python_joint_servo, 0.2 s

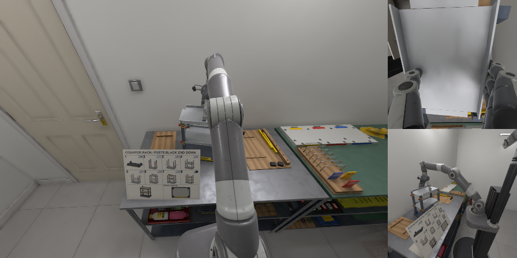R joints 4 40 -16 49 -24 119 -34, 701 -95 359, -5 12 -99, 92 -37 -9, 146, tips 0 -84 179, 30 84 180, 0 85 180, -30 87 179. Torso joints 785. Base. Camera 23 138 805, 75 -17 -63, -22 -97 0
arm.servo_j([0.065, 0.699, -0.281, 0.863, -0.415, 2.072, -0.586])
arm.gripper.move(0.146)
arm.move_thumb(0.000, -0.084, 0.179)
arm.move_index(0.030, 0.084, 0.180)
arm.move_middle(0.000, 0.085, 0.180)
arm.move_ring(-0.030, 0.087, 0.179)
torso.move(0.785)
base.move(0.000, 0.000, 0.000)

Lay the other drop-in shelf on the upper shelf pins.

arm.servo_j([0.055, 0.679, -0.282, 0.910, -0.383, 1.999, -0.551])
arm.gripper.move(0.152)
arm.move_thumb(0.000, -0.103, 0.170)
arm.move_index(0.030, 0.096, 0.175)
arm.move_middle(0.000, 0.098, 0.174)
arm.move_ring(-0.030, 0.098, 0.174)
